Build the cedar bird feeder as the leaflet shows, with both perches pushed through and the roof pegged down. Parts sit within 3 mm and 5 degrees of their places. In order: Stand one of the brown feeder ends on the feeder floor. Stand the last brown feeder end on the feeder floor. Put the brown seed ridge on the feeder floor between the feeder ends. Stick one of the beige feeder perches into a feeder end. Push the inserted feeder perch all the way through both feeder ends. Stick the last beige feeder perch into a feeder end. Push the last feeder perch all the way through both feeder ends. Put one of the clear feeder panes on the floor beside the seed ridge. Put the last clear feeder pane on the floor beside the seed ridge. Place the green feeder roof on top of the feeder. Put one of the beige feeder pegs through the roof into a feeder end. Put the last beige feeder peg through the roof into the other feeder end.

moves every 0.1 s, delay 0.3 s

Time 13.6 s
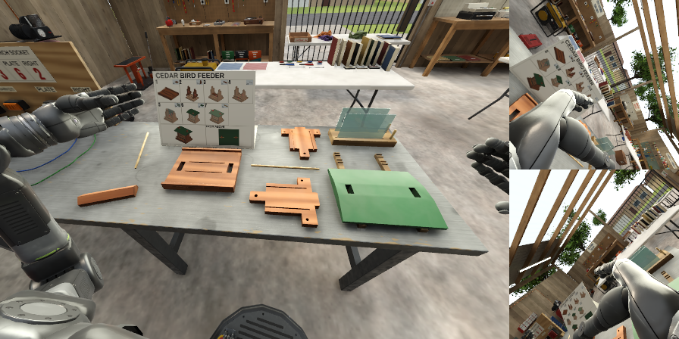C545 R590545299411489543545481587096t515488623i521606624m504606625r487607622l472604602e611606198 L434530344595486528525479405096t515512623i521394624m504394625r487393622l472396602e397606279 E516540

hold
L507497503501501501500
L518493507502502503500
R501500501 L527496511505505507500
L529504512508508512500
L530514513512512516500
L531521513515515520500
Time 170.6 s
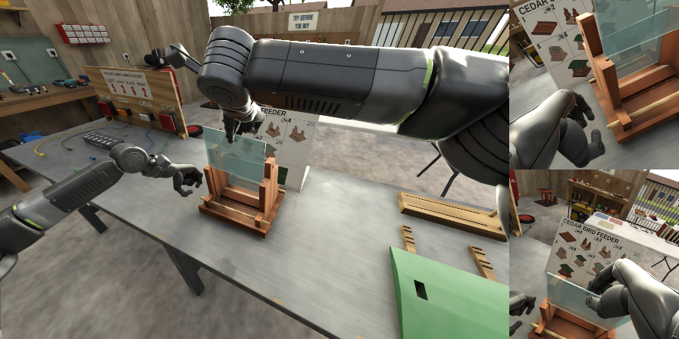C537 R487546355471593523543491590000t515540624i524553625m507553625r489543556l478542550e564512291 L448601364528595486456500410008t518470606i518437608m507457574r490460566l478461559e380568285 E511531

R501500498
R501501498500500499500
R501501498500500499500
R501500498500499499500t501517493i499494497
R500499497
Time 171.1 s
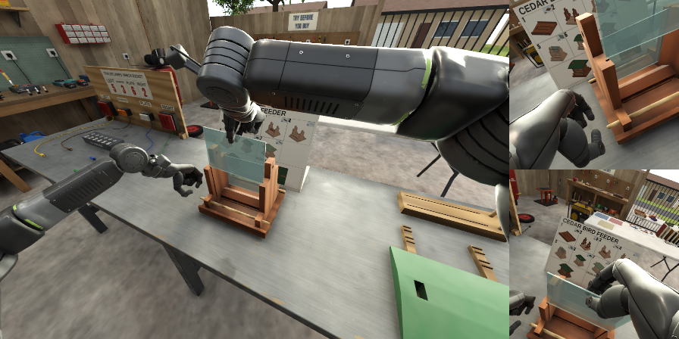C537 R487546355472593523543491590000t515540624i524553625m507553625r489543556l478542550e564512291 L448601364528595486456500410008t518470606i518437608m507457574r490460566l478461559e380568285 E511531

R500499497500498500500
R499499496500497500500
hold
R501499499500500500500
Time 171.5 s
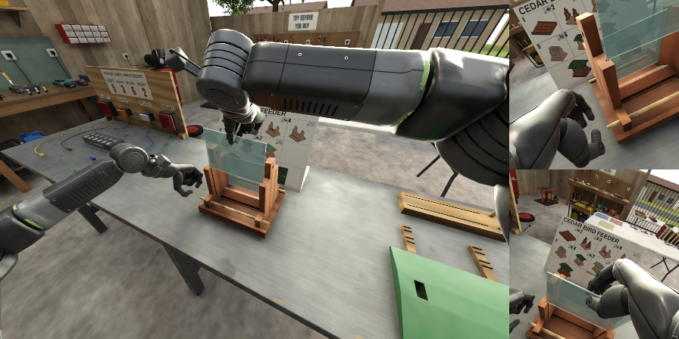C537 R487547355473593523542490590000t515540624i524554625m507553625r489543556l478542550e564512291 L448601364528595486456500410008t518470606i518437608m507457574r490460566l478461559e380568285 E511531

R503499502500503500500
R503500502500504500500
hold
R500499498500499500500
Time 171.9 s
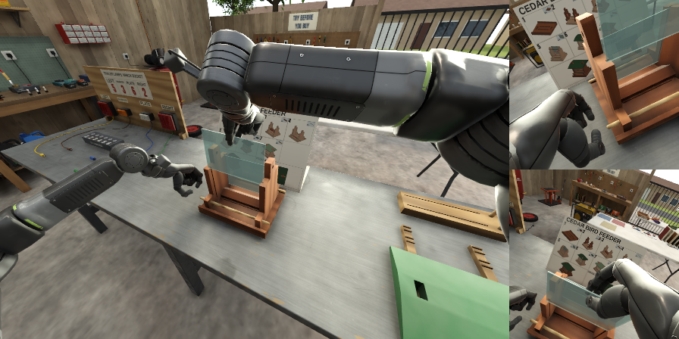C537 R486547354472594522539490591000t516541624i524554625m507553625r489543556l478542550e564512291 L448601364528595486456500410008t518470606i518437608m507457574r490460566l478461559e380568285 E511531

R500499497
hold
hold
hold
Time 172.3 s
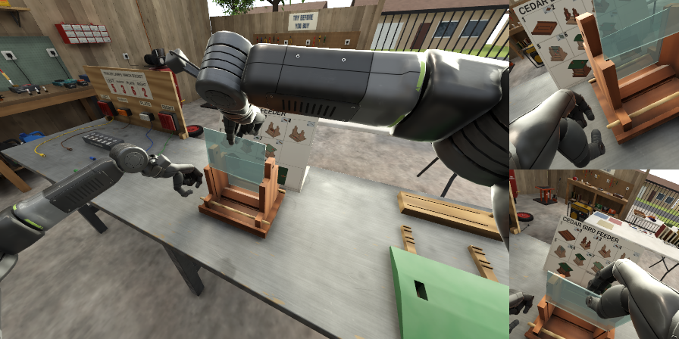C537 R487547355473594522542491590000t516541624i524554625m507553625r489543556l478542550e563512291 L448601364528595486456500410008t518470606i518437608m507457574r490460566l478461559e380568285 E511531

R501497499
R501496499
R501495499500500499500
R502496499
R502497499499501499500
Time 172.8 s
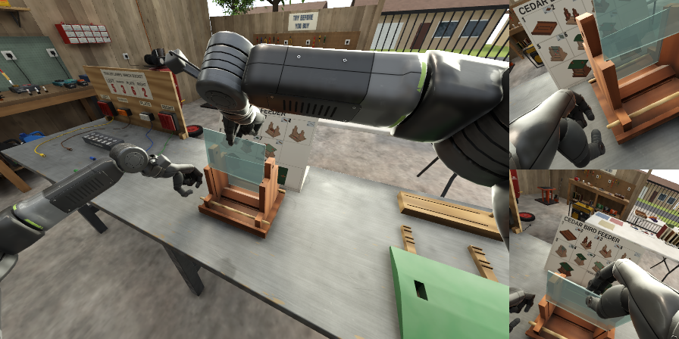C537 R487547355473594522542491590000t516541624i524554625m507553625r489543556l478542550e564512291 L448601364528595486456500410008t518470606i518437608m507457574r490460566l478461559e380568285 E511531

hold
R501498498500500500500
hold
hold
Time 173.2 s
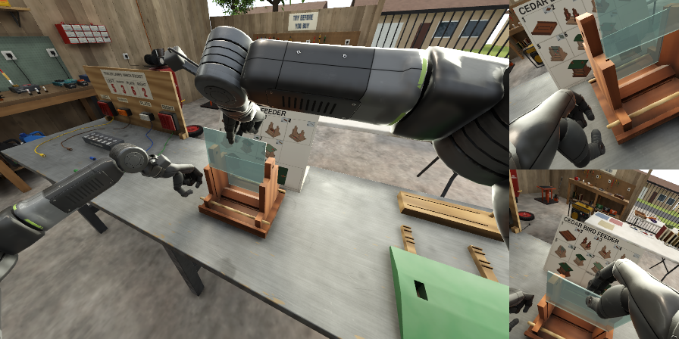C537 R487546355474594522542491590000t516541624i524554625m507553625r489543556l478542550e563512291 L448601364528595486456500410008t518470606i518437608m507457574r490460566l478461559e380568285 E511531

R500499499
R500500499500500499500
R500500498e495497499
R500500497501499499500
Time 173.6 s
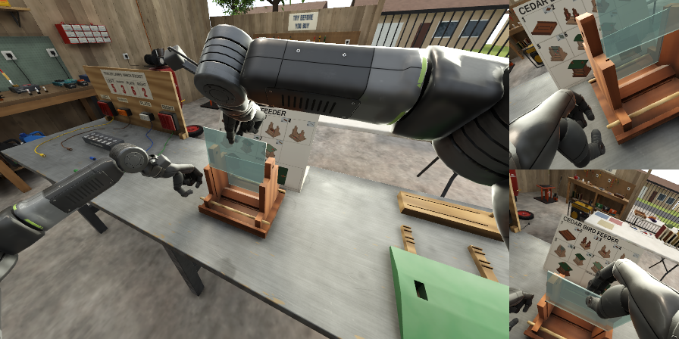C537 R487546355474594521542491590000t516541624i524554625m507553625r489543556l478542550e563512291 L448601364528595486456500410008t518470606i518437608m507457574r490460566l478461559e380568285 E511531

R500499496501498500500
R500499496500498500500
R501499498
R501499500500500500500
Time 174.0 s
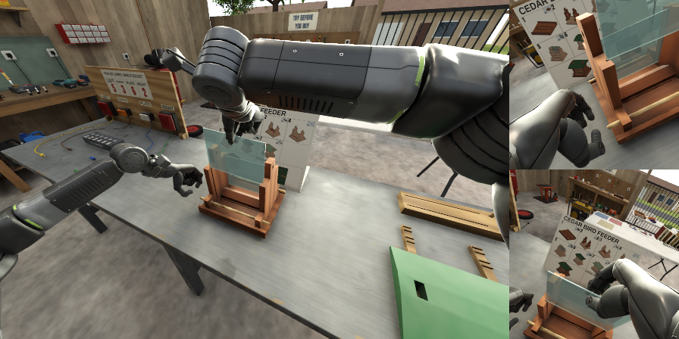C537 R487547354475594522541490591000t516541624i524554625m507553625r489543556l478542550e562511290 L448601364528595487456500410008t518470606i518437608m507457574r490460566l478461559e380568285 E511531

R502499502500502500500
R502499502500503500500
hold
R501500498500500500500t501516493i498494498m498490494
